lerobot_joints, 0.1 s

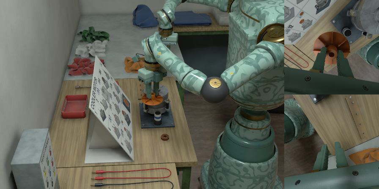R joints 98 44 -96 117 120 -103 31, 423 -171 196, 0 0 -100, 96 -28 -1, 16. L joints 75 32 -61 93 122 -135 48, 518 175 202, 1 0 -100, -83 -56 0, 25. Torso joints 329. Base. Camera 634 1358 946, -5 -84 -53, -100 7 -1
{"right_j1.pos": 98.0, "right_j2.pos": 43.9, "right_j3.pos": -95.6, "right_j4.pos": 116.5, "right_j5.pos": 120.5, "right_j6.pos": -102.7, "right_j7.pos": 30.7, "right_grip.pos": 15, "left_j1.pos": 75.1, "left_j2.pos": 31.5, "left_j3.pos": -61.2, "left_j4.pos": 92.8, "left_j5.pos": 121.7, "left_j6.pos": -135.3, "left_j7.pos": 48.1, "left_grip.pos": 22, "t1.pos": 329.4, "forward.pos": 0.0, "left.pos": 0.0, "turn_left.pos": 0.0}

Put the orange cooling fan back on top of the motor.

{"right_j1.pos": 98.0, "right_j2.pos": 43.9, "right_j3.pos": -95.6, "right_j4.pos": 116.6, "right_j5.pos": 120.5, "right_j6.pos": -102.7, "right_j7.pos": 30.7, "right_grip.pos": 15, "left_j1.pos": 76.9, "left_j2.pos": 25.9, "left_j3.pos": -64.6, "left_j4.pos": 92.7, "left_j5.pos": 121.5, "left_j6.pos": -134.1, "left_j7.pos": 53.7, "left_grip.pos": 0, "t1.pos": 329.3, "forward.pos": -0.1, "left.pos": -0.1, "turn_left.pos": 0.0}
